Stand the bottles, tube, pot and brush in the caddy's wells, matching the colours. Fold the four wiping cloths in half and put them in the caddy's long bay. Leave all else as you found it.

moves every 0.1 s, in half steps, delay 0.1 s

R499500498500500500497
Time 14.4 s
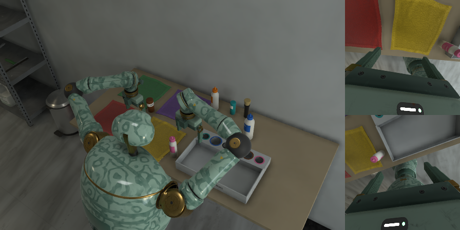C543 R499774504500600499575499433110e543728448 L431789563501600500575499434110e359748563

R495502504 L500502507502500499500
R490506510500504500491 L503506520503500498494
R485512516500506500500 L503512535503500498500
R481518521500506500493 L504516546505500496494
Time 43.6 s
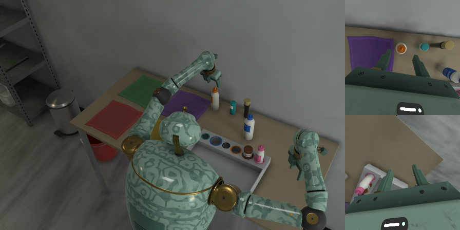C543 R610798464500600500523500403052e605777400 L537790613523594525575500434058e466770569

L499500498
hold
hold
L500510500
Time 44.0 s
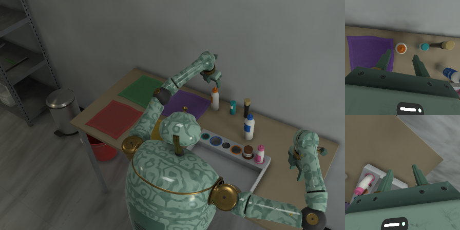C543 R610799464500600500523500403052e605778400 L537791613523594525575500434058e466770569

L502520503
L505530506
L505538506500500500496
L503542508
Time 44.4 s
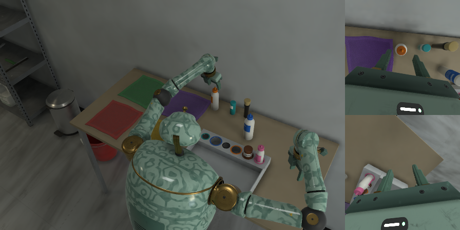C543 R610799464500600500523500403052e605778400 L538797614523594525575500434054e466774570

L504542509
L506540508
L505536506
L504526505
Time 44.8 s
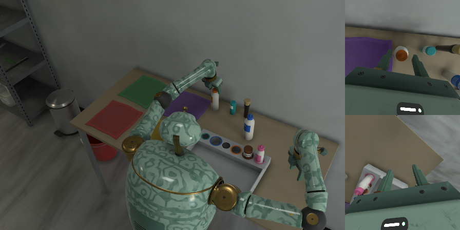C543 R610799464500600500523500403052e605778400 L539806617523594525575500434054e466779571

L502518503502500499497
L500508500
hold
hold
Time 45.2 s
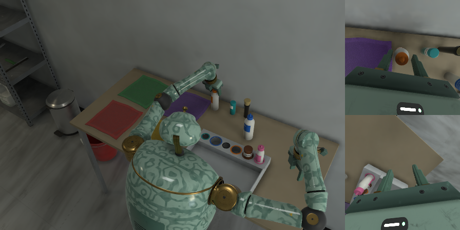C543 R610799464500600500523500403052e605778400 L539809617523594526575500434051e466780571

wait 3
L500498500500500500495
hold
L499498498500500500495
hold
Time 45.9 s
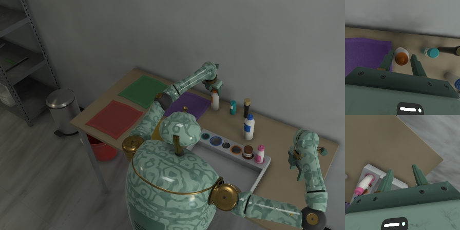C543 R610799464500600500523500403052e605778400 L540809617523594526575500434041e466780571

L497500500500500500495
hold
L500500500500500500495
hold
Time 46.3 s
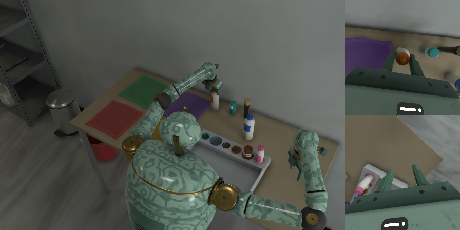C543 R610799464500600500523500403052e605778400 L539808617523594526575500434037e466780571

hold
hold
L499500498500500500510
hold
hold
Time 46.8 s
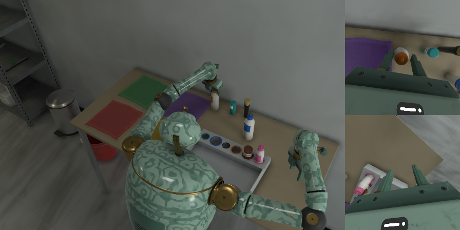C543 R610799464500600500523500403052e605778400 L539809617523594526575500434047e466780571

hold
L499496498
L499492498
L496490498
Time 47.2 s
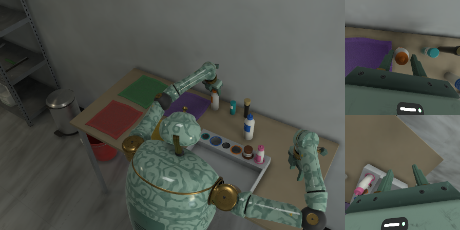C543 R610799464500600500523500403052e605778400 L539808617523594526575500434047e466780571

L496488498
L496488498
L498492497
L499494498
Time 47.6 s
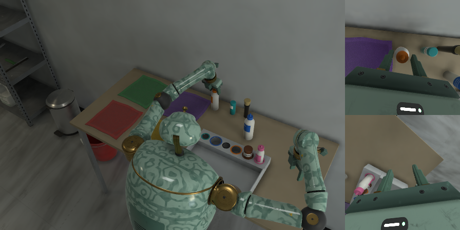C543 R610799464500600500523500403052e605778400 L539806617523594526575500434047e465779571

hold
hold
hold
L499500498500500500495
hold
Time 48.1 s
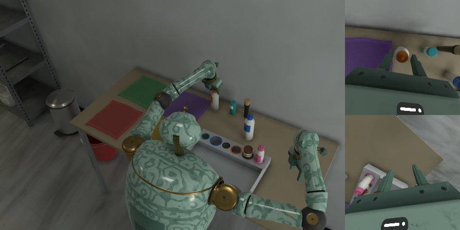C543 R610799464500600500523500403052e605778400 L539806617523594526575500434044e465779571

L497498500500500500495
hold
L499498498500500500495
hold
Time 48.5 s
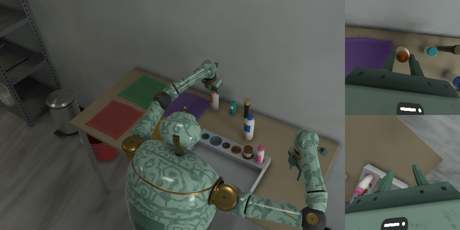C543 R610799464500600500523500403052e605778400 L539806617523594526575500434032e465779571

L500498500500500500495
L500498500
L499498498500500500495
hold
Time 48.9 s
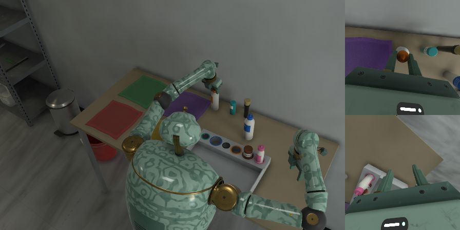C543 R610799464500600500523500403052e605778400 L539806617523594526575500434029e465779571

hold
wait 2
L500486500
L499470498500502500500
L497458485502504499500
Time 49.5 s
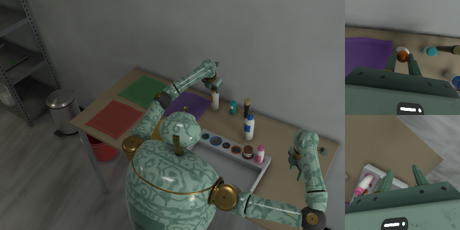C543 R610799464500600500523500403052e605778400 L539803617523594525574500433029e466777571

L492452471502506499500
L487458452500512500500
L484468435500518500500
L480472425500520500500
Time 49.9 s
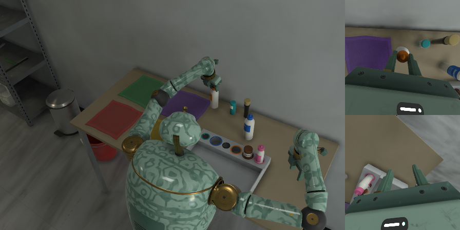C543 R610799464500600500523500403052e605778400 L536795607525594524568501427029e460775573

L478472422498520501500
L478472422498520501500
L481474423497520500500
L487476421497520500500
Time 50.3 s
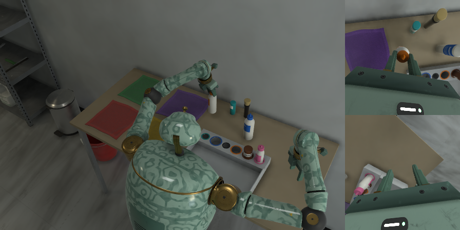C543 R610799464500600500523500403052e605778400 L532789590529594520556500417029e452772574

L495480419498520501500
L504482418500520500500
L514488418500520500500
L523492419500520500500
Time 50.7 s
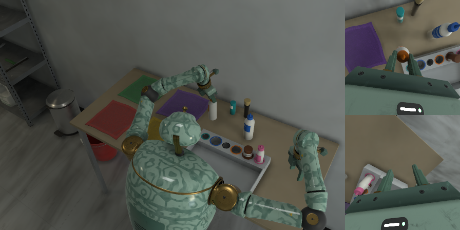C543 R610799464500600500523500403052e605778400 L532786572531594516543501410029e451768574

L531496420500520500500
L536500424500518500500
L536500424499518498500
L536500424499518498500e550502483
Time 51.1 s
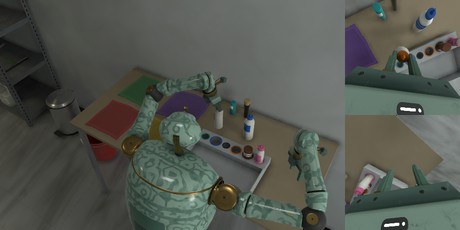C543 R610799464500600500523500403052e605778400 L539786555533594511530501405029e459766571

L537500426500518500500
L537502426500518500500
L535500425500518500500
L535504430499516498500
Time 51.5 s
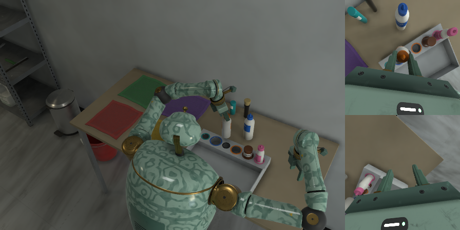C543 R610799464500600500523500403052e605778400 L548787539533594506517501401029e470765566

L537510436499514498500
L533516446500512500500
L528516457500510500500e537518480
L520514470
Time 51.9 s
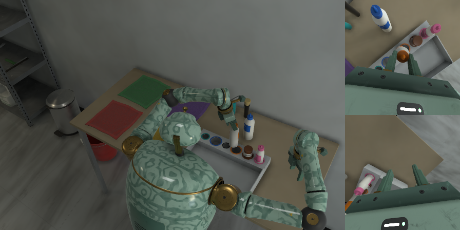C543 R610799464500600500523500403052e605778400 L555790527534594503507501400029e480767560

L514510482500504500500
L507504490
hold
hold
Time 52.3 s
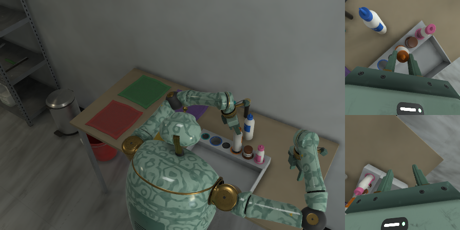C543 R610799464500600500523500403052e605778400 L557792524534594502506500400029e482769559

hold
L497500500
L496504498
L498506497
L498508497
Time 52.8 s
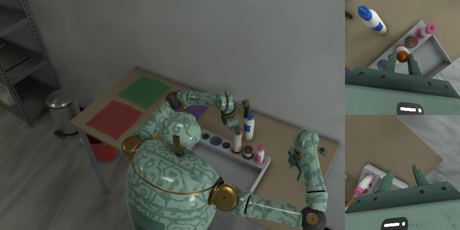C543 R610799464500600500523500403052e605778400 L557793524534594502506500400029e482769559

L498508497
L497508500
L498508501
L500506500
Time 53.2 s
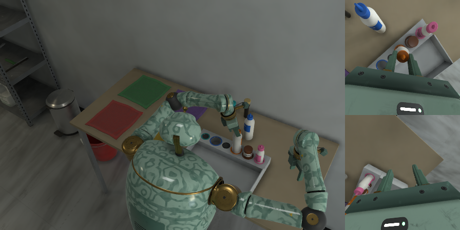C543 R610799464500600500523500403052e605778400 L557796524534594502506500400029e482771560

L499504498
L498502497
L497500500
hold
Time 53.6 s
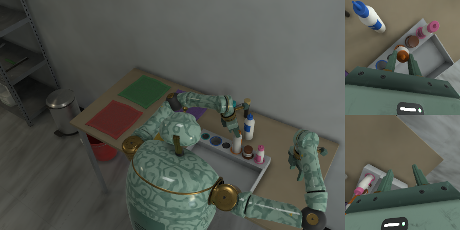C543 R610799464500600500523500403052e605778400 L557797524534594502506500400029e482772560

hold
hold
L499502498
L500508500
L500512500
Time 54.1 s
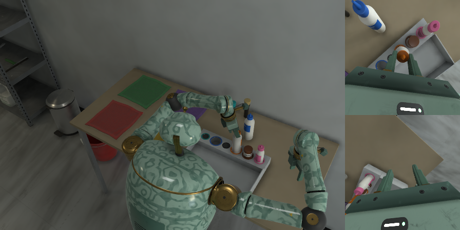C543 R610799464500600500523500403052e605778400 L557798524534594502506501400029e482772560

L499512498
L497514500
L497516500
L499518498
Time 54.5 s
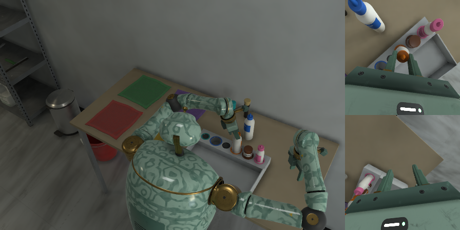C543 R610799464500600500523500403052e605778400 L557801524534594502506500400029e482775561

L499516498
L499512498
L499510498
L499508498
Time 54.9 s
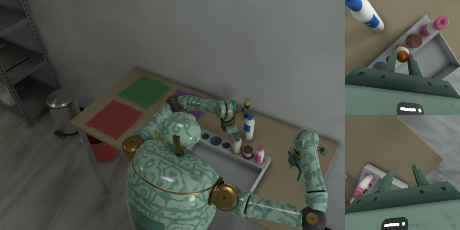C543 R610799464500600500523500403052e605778400 L557804524534594502506501400029e482777561

L499510498
hold
hold
L499508498498500501521
L499504498
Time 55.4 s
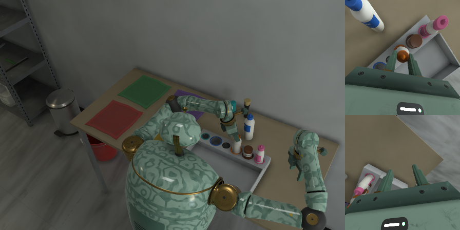C543 R610799464500600500523500403052e605778400 L557804524535594503506501400029e482777562

L500502500
hold
hold
hold
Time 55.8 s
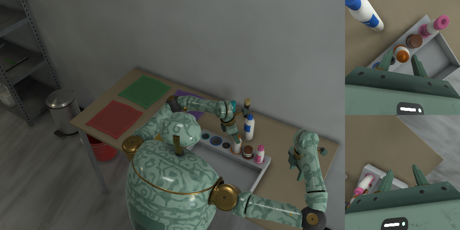C543 R610799464500600500523500403052e605778400 L557805524534594502506500400050e482778562

hold
L494486499
L489470498e496484501
L483458497
L480450500
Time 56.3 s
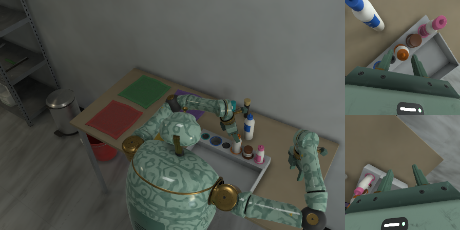C543 R610799464500600500523500403052e605778400 L555801524534594502506500400050e481774562

L475442511502498499500
L471442524502494499500
L469464550500484497500
L471492576502474496503e456504527
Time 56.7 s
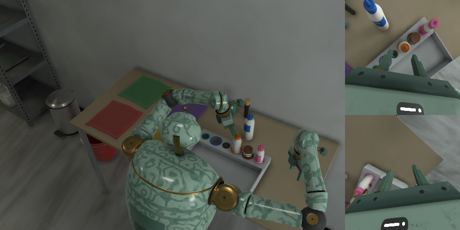C543 R610799464500600500523500403052e605778400 L550789528535594504509501400050e474766564

L473508589502470496500e451516531
L475512590501472494500e450518529
L476514589502472493500e454522526
L482516590504470495500
